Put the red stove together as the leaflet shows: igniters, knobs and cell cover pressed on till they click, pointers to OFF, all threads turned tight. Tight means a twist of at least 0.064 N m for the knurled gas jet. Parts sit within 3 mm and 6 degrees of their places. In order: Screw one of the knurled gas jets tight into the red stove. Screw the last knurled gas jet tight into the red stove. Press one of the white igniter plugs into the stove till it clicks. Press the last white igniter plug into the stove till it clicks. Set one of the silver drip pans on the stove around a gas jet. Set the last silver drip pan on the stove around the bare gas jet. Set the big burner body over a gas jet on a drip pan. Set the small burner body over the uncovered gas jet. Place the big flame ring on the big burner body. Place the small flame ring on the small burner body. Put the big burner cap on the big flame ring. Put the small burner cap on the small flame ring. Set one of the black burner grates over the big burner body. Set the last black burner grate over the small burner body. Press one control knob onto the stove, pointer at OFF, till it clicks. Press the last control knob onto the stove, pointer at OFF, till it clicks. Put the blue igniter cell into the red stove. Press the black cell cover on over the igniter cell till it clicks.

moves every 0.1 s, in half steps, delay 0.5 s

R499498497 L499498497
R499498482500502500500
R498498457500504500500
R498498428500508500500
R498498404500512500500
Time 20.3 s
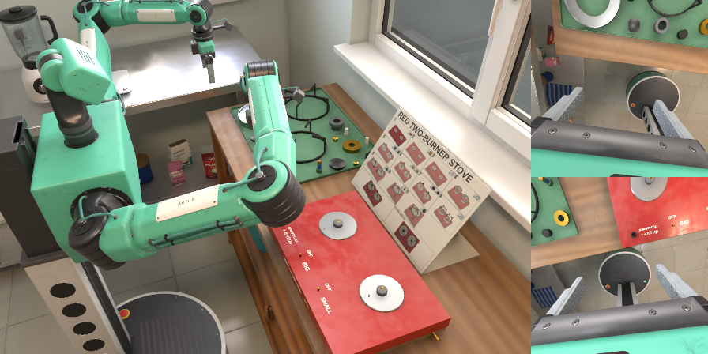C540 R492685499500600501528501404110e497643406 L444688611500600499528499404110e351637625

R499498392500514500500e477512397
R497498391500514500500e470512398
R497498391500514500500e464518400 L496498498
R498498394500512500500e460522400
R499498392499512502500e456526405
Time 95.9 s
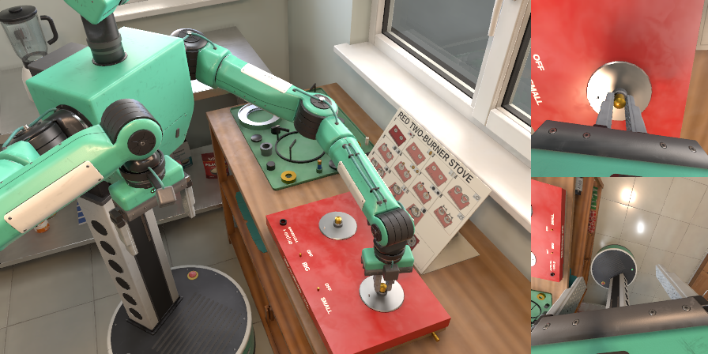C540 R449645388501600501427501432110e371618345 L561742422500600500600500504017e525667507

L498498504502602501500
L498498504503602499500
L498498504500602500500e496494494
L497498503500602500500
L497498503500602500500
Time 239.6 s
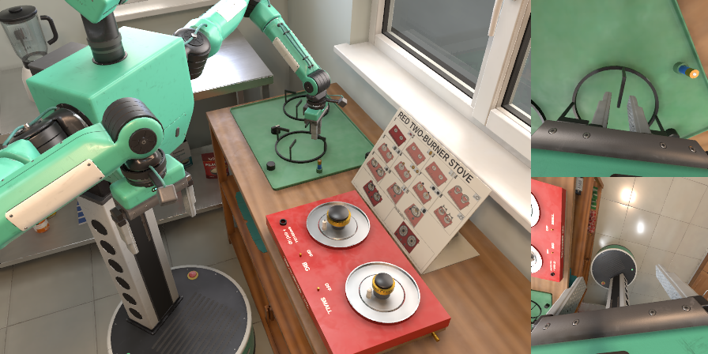C540 R449645389501600501427501432110e371618345 L535747594500600501455501411026e480635643

L498498499
hold
L498494499
L498480499
L498466499
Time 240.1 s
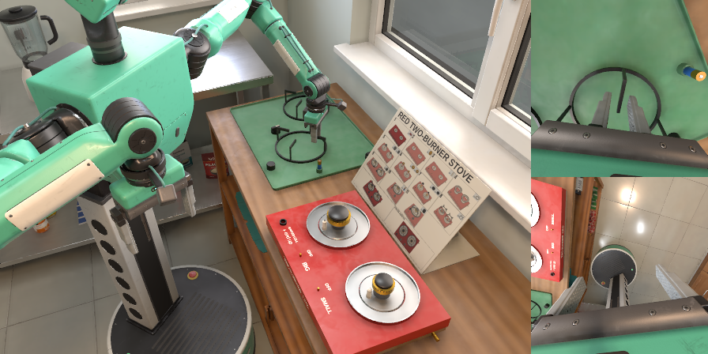C540 R449645389501600501427501432110e371618345 L535750594501600501455501411025e481636642

L496462500
L496464500
L498478499
hold
hold
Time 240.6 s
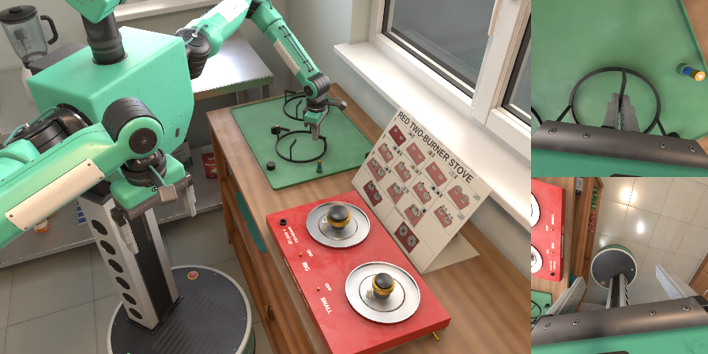C540 R449645389501600501427501432110e371618345 L535748594501600501455501411004e480635643

hold
hold
L496494500
L496482498
L498462495
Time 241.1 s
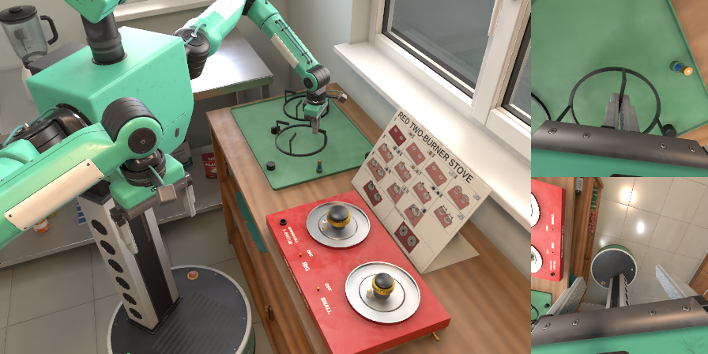C540 R449645389501600501427501432110e371618345 L535742593501600501455501411004e477633644

L499440482499500502500
L502424461
L507428437
L512448415
L515464404
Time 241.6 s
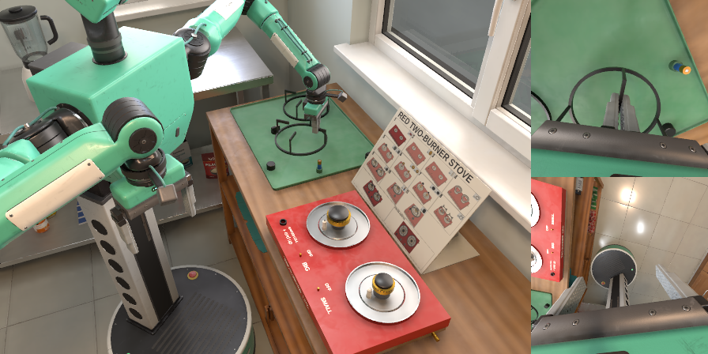C540 R449645389501600501427501432110e371618345 L535740593501600501455501411004e477633644

L514472401
L513476400
L511476399
L513476400
L513476398e579528442
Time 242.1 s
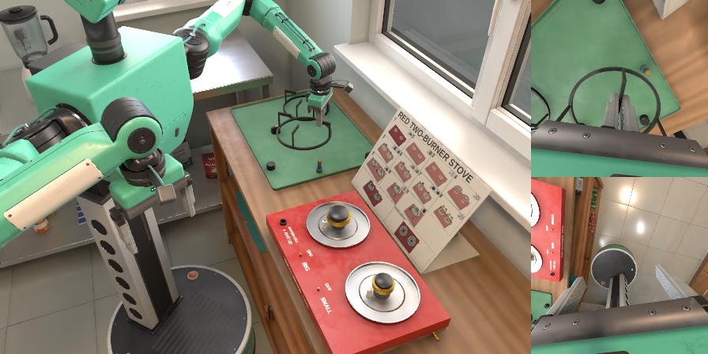C540 R449645389501600501427501432110e371618345 L538724577500600500455500410004e479634643

L513476398e577522436
L514474401e573520432
L512476402e572516425
L513476400
L514476401
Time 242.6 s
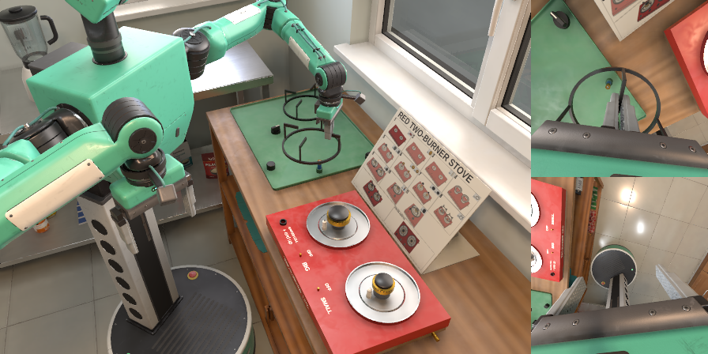C540 R449645389501600501427501432110e371618345 L542718549500600500456500410004e498643633

L513476400
L513476400
L514474401
L513478400
L513482400e538500403
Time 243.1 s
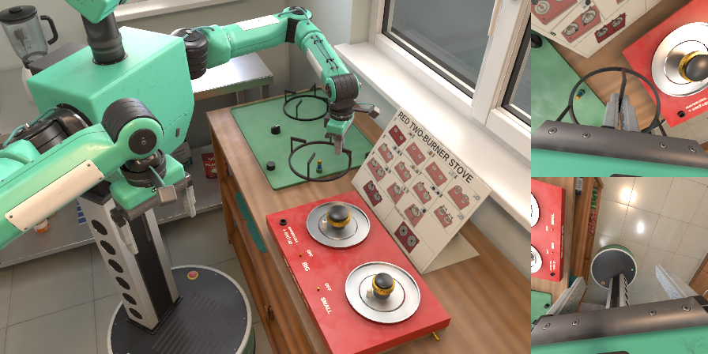C540 R449645388501600501427501432110e371618345 L546712521500600500456500410004e518648613

L513498405e531504404
L511524413e523514407
L508554433e513530424
L506574459e503536455
L501576483e498534475
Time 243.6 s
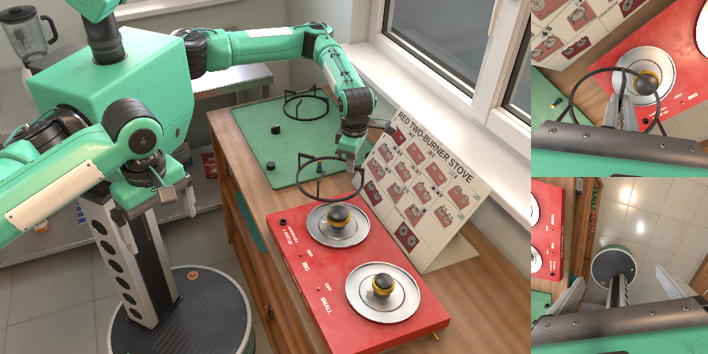C540 R449645388501600501427501432110e371618345 L550707493500600500456500410004e532651588

L498558499
L498532505
L498512505
hold
hold
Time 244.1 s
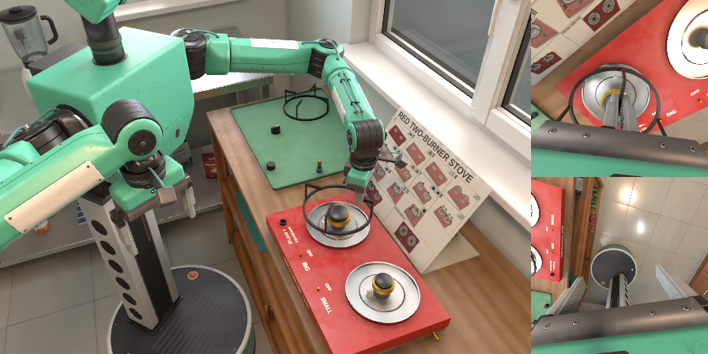C540 R449645388501600501427501432110e371618345 L553720474500600500455500410004e537656567

L499496502
L501504503
L503518503
L503524503501500503500
L501522503
L499516502
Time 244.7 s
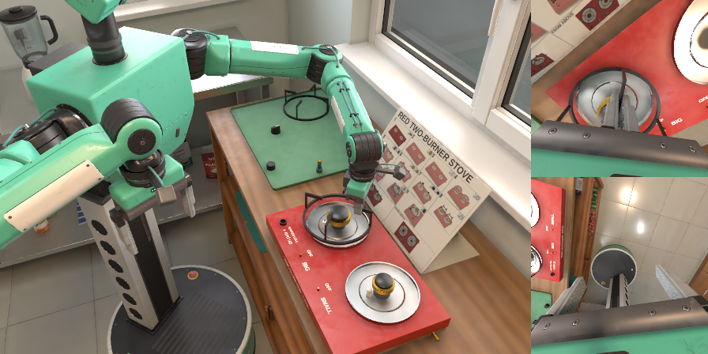C540 R449645388501600501427501432110e371618345 L553726474500600500455500410004e536660566

L499514502
L497510501
hold
hold
L498500504500500500513
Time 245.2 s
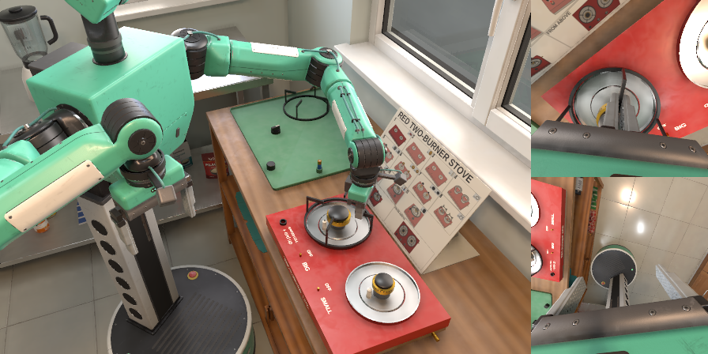C540 R449645388501600501427501432110e371618345 L554732474499600500455500411004e536662565

hold
hold
hold
L499494502
L497474501
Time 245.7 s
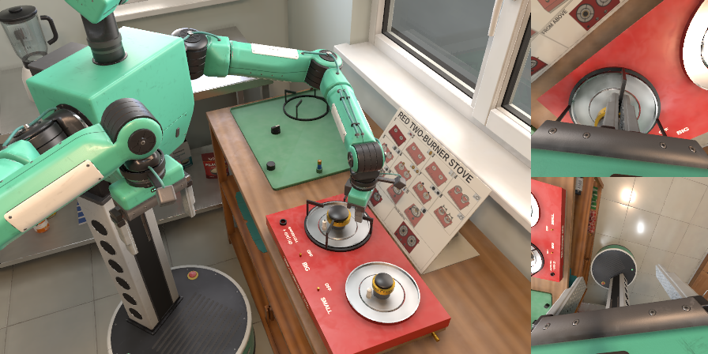C540 R449645388501600501427501432110e371618345 L554734474499600500455500410004e536664565

L498450505498500499508
L494434528e503466528
L488430554500500500500
L485454581
L481484599
L480500607
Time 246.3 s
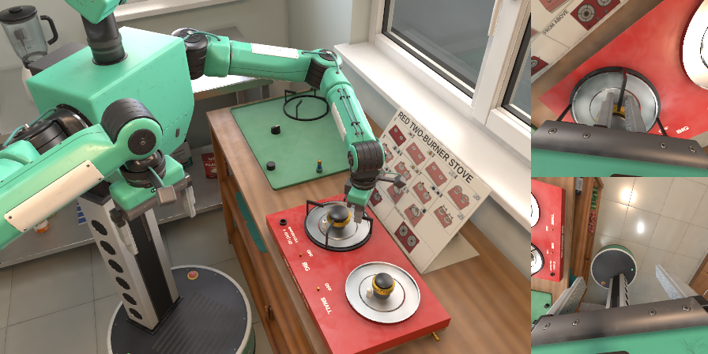C540 R449645388501600501427501432110e371618345 L554732474499600500455500410017e536663565

L480502607
L480500607
L479500605
L479500605
L479502605
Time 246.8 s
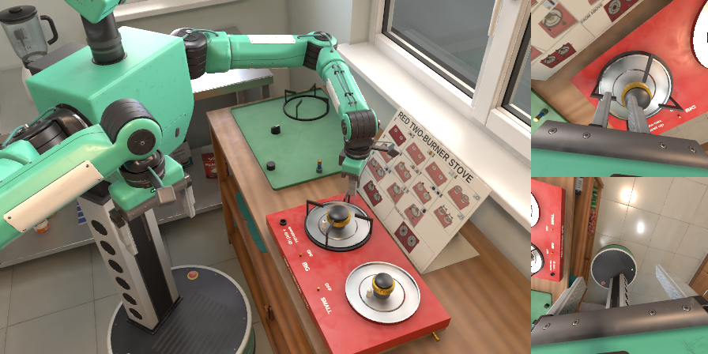C540 R449645388501600501427501432110e371617345 L551719491500600500455500410025e533656583

L479502605
L479500605
L479500605
L480500605500502500500
L479502605
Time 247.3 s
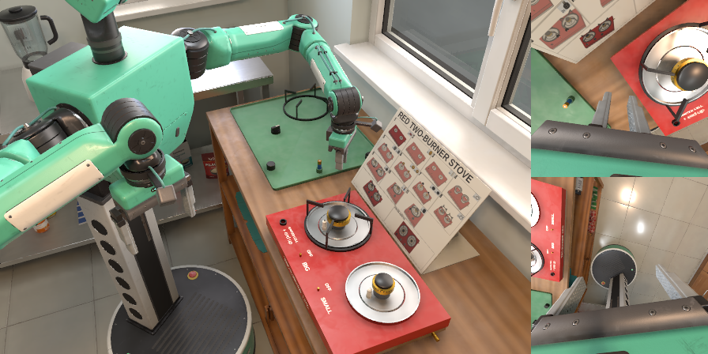C540 R449645388501600501427501432110e371617345 L546720520500600500455500410025e520652609

L479502603
L479500605
L479500605e422470541
L479500605
L480500605
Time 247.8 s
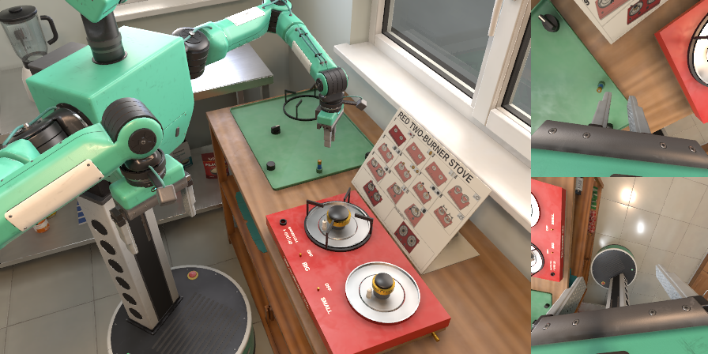C540 R449645388501600501427501432110e371617345 L541720549500600499455499411025e500644631

L479502605
L479500605
L479500603
L479500603e438480511
L479500603e444484507
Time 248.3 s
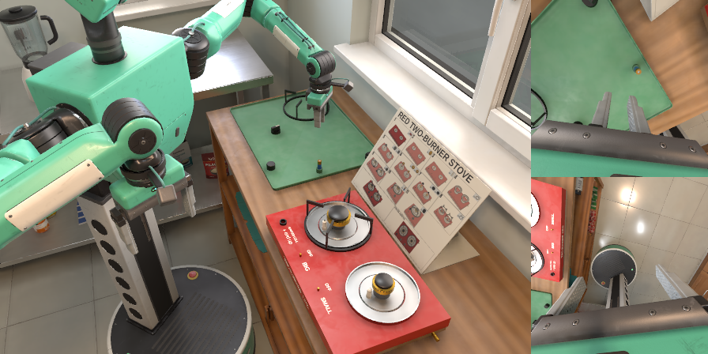C540 R449645389501600501427501432110e371618345 L536721578500600499454499411025e477634644

L480500605e449486505
L479502605e454488503
L479500603e457490502
L479500603
L479500603500502500500
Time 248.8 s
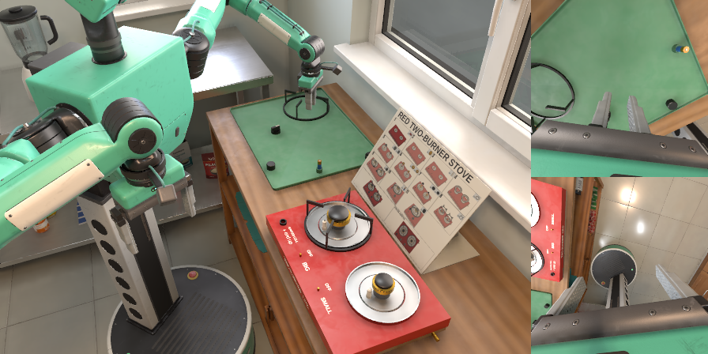C540 R449645389501600501427501432110e371617345 L531721608500600500454500411025e457626649

L479500605
L479500605
L479502603e486512502
L480506601e492518503
L482524588
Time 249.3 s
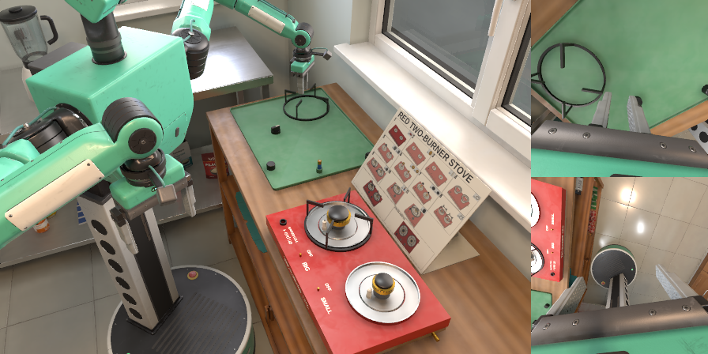C540 R449645389501600501427501432110e371618345 L526722637500600500454500411025e444622650

L485546570
L492550536
L498540510
L497522501
hold
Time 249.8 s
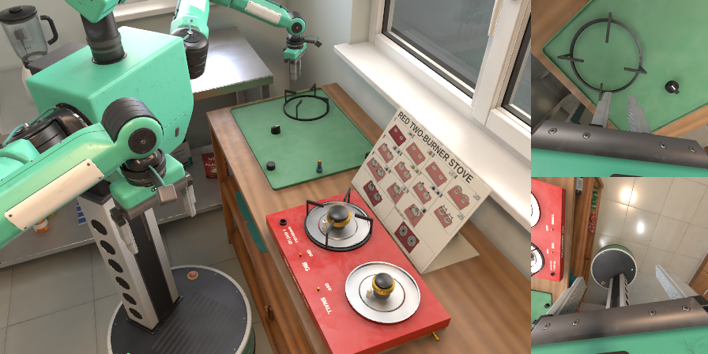C540 R449645389501600501427501432110e371618345 L520723666500600499454499411025e439624650

hold
hold
hold
hold
L497498497
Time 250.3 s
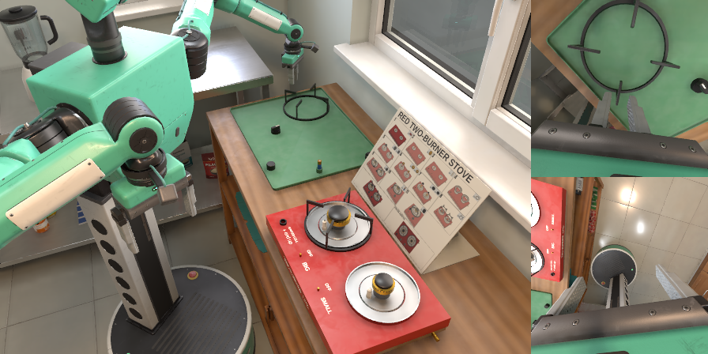C540 R450645389501600501427501432110e371618345 L519734676500600500454499411025e444629651

L496498494
hold
hold
L497518501
L497538501501500498500
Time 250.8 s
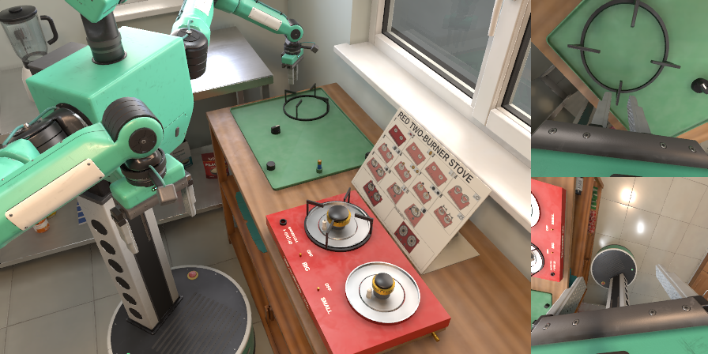C540 R449645389501600501427501432110e371618345 L519734676500600500454500411025e444629651

L499548502
L497548501
L497542501
L496532498
L496516498
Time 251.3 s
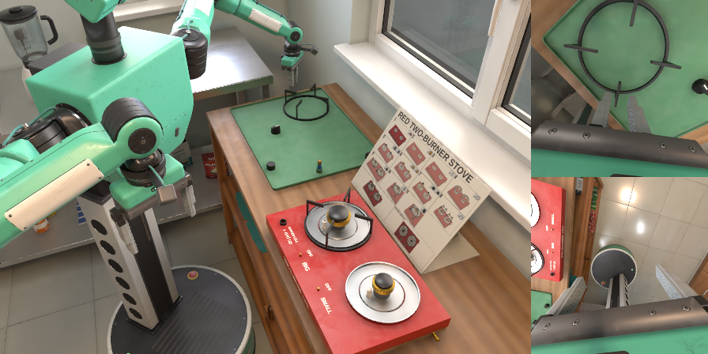C540 R449645389501600501427501432110e371618345 L518737675500600500454500411025e444630651

hold
hold
L497498501502500501474
hold
hold
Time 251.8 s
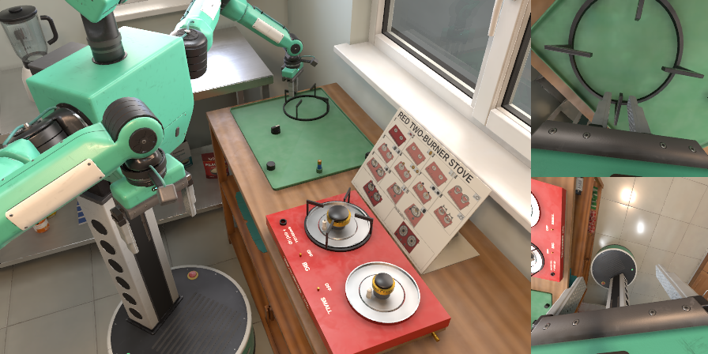C540 R449645389501600501427501432110e371618345 L518749675500600500454500411025e450634651

hold
L498494499
L498480499
L498466499
L496462498
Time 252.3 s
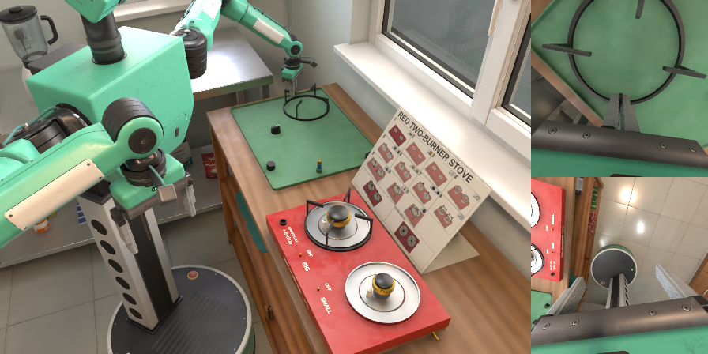C540 R449645389501600501427501432110e371618345 L518749676500600501453501411004e451635651

L496464498
L498476499499500497500
hold
hold
L498496499
L496490498
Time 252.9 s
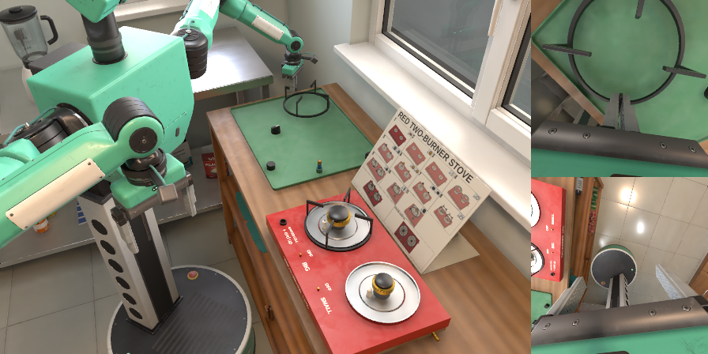C540 R449645389501600501427501432110e371618345 L518744676499600501454501411004e448632651

L497472497
L497448492e473488501
L500426476
L502414457496500498500
L505426432
